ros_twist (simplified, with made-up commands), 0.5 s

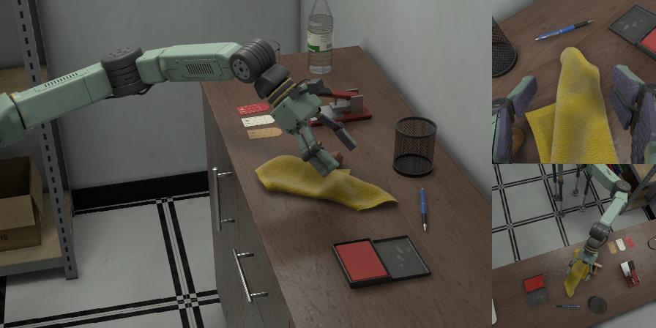R 941 -305 905, 55 -53 -64, -70 -72 -1, 84. Camera 514 -1591 1726, 16 83 -53, 98 -21 -4

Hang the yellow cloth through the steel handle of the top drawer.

twist: {linear: {x: -0.057, y: 0.057, z: 0.039}, angular: {x: 0.00, y: 0.00, z: -0.01}}
gripper: {position: 0.120}
